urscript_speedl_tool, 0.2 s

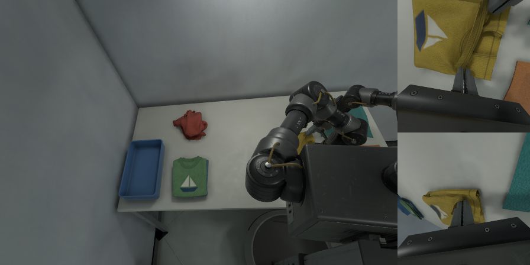R 443 1042 636, -54 82 -17, 84 55 -2, 2. L 413 1033 499, -25 95 18, 97 26 -2, 4. Base. Camera 1074, -12 83 55, 99 14 0

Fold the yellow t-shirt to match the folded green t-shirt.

speedl(in_tool([-0.001, 0.013, 0.013, 0.00, 0.00, 0.00]), a=5) # right
rq_move(255) # right
speedl(in_tool([0.000, 0.000, 0.000, 0.00, 0.00, 0.00]), a=5) # left
rq_move(255) # left
set_base([0.000, 0.000, 0.00])
